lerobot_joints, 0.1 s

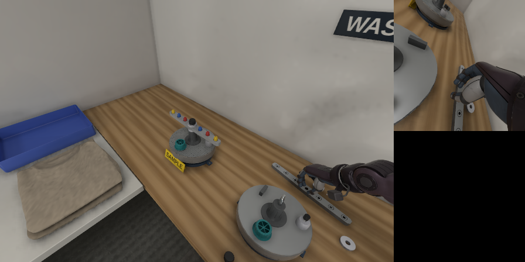R joints 95 37 -115 88 93 -31 3, 571 -84 80, 0 0 -100, 68 73 0, 17, tips 13 25 105, 20 54 105, 6 54 106, -8 34 55, -18 33 50. Torso joints 634. Base. Camera 125 42 566, 66 40 -63, 52 -85 0
{"j1.pos": 95.0, "j2.pos": 36.9, "j3.pos": -115.5, "j4.pos": 87.8, "j5.pos": 93.2, "j6.pos": -30.7, "j7.pos": 3.2, "grip.pos": 21, "thumb_x.pos": 12.7, "thumb_y.pos": 24.8, "thumb_z.pos": 104.7, "index_x.pos": 20.1, "index_y.pos": 54.0, "index_z.pos": 105.4, "middle_x.pos": 5.8, "middle_y.pos": 53.8, "middle_z.pos": 105.5, "ring_x.pos": -8.2, "ring_y.pos": 33.8, "ring_z.pos": 55.2, "little_x.pos": -17.5, "little_y.pos": 33.2, "little_z.pos": 49.6, "t1.pos": 633.7, "forward.pos": 0.0, "left.pos": 0.0, "turn_left.pos": 0.0}

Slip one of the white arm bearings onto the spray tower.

{"j1.pos": 96.4, "j2.pos": 37.1, "j3.pos": -115.5, "j4.pos": 88.3, "j5.pos": 94.2, "j6.pos": -31.5, "j7.pos": 3.0, "grip.pos": 21, "thumb_x.pos": 12.5, "thumb_y.pos": 24.9, "thumb_z.pos": 104.9, "index_x.pos": 20.8, "index_y.pos": 53.2, "index_z.pos": 105.4, "middle_x.pos": 5.8, "middle_y.pos": 53.7, "middle_z.pos": 105.5, "ring_x.pos": -8.3, "ring_y.pos": 33.7, "ring_z.pos": 55.3, "little_x.pos": -17.3, "little_y.pos": 33.2, "little_z.pos": 49.7, "t1.pos": 606.2, "forward.pos": 0.0, "left.pos": 0.0, "turn_left.pos": 0.0}
